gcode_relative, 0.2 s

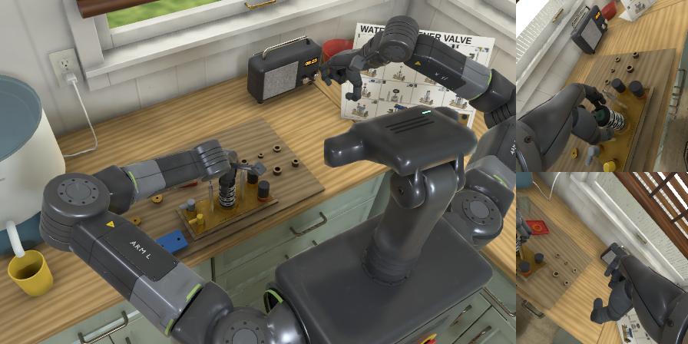R 459 -292 303, 0 1 -100, 98 21 0, 31, tips 16 15 107, 16 78 108, 6 44 74, -10 40 66, -21 39 60. L 467 8 115, 0 -1 -100, -79 62 -1, 50, tips 15 -14 124, 24 -79 125, 6 -79 126, -10 -40 63, -22 -39 57. Base. Camera -178 337 994, 55 -36 -75, -50 -87 5

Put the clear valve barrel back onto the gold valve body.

T1 G91 G1 X0.0 Y0.0 Z0.0 A0.0 B0.0 C0.0 S30.8
T2 G91 G1 X1.5 Y2.4 Z37.8 A0.0 B0.0 C0.3 S52.7
T2 M100 (thumb) -0.1 1.2 0.0
T2 M100 (index) 0.0 -1.3 0.0
T2 M100 (middle) 0.0 -1.6 0.0
T2 M100 (ring) 0.1 0.3 1.5
T2 M100 (little) -0.3 0.1 1.4
